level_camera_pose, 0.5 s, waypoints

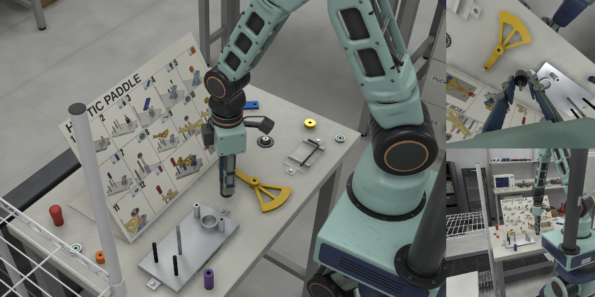R 7 932 876, 0 100 0, 21 0 -98, 29. Base. Camera 1008, 0 69 72, 100 0 0
R502733469500600500521500402029 B500500500

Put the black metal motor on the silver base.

R494727455500600500457500410000
